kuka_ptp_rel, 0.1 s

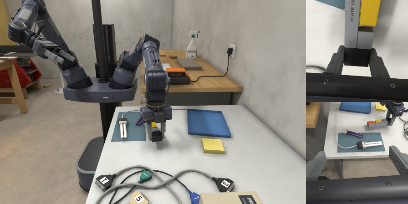R joints -19 15 -13 101 48 66 68, 435 -24 308, 3 86 -50, 99 4 13, 110. L joints 17 60 8 40 -28 73 9, 656 384 59, 6 2 -100, -28 96 0, 39. Torso joints 474. Camera 1281 384 479, -91 -2 -40, -2 100 1

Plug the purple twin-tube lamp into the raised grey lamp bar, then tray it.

L: PTP_REL {A1 -0.07, A2 -0.39, A3 -0.80, A4 0.58, A5 0.50, A6 -0.08, A7 3.72}
L: GRIP(29.5)
